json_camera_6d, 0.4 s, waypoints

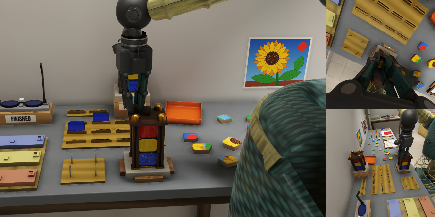R -75 -16 1162, -3 92 40, 94 -11 32, 16. Base. Camera 1426, 3 -92 -40
{"arm": {"position": [-0.075, -0.016, 1.162], "rotation": [-0.337, -0.384, 0.860, 0.941, -0.107, 0.321], "gripper": 0.016}, "base": [0.000, 0.000, 0.000]}

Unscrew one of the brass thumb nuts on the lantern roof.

{"arm": {"position": [-0.075, -0.015, 1.162], "rotation": [-0.549, -0.348, 0.760, 0.835, -0.188, 0.517], "gripper": 0.008}, "base": [0.001, 0.000, 0.000]}
